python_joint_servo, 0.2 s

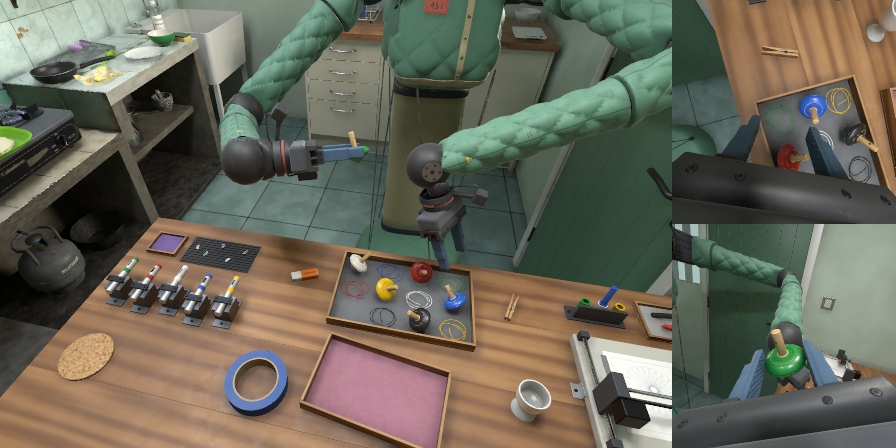R joints 37 40 -29 94 -40 79 -97, 758 -199 316, -25 97 4, 89 21 41, 48. L joints 87 20 -110 97 66 -89 -40, 784 19 93, 24 37 -90, 85 -53 0, 60. Torso joints 811. Camera 1385 -135 692, -74 -12 -67, -16 99 -1
right.servo_j([0.645, 0.706, -0.506, 1.636, -0.696, 1.371, -1.687])
right.gripper.move(0.048)
left.servo_j([1.526, 0.348, -1.919, 1.685, 1.160, -1.547, -0.705])
left.gripper.move(0.060)
torso.move(0.811)

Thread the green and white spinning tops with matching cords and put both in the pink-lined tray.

right.servo_j([0.643, 0.707, -0.505, 1.642, -0.696, 1.368, -1.684])
right.gripper.move(0.039)
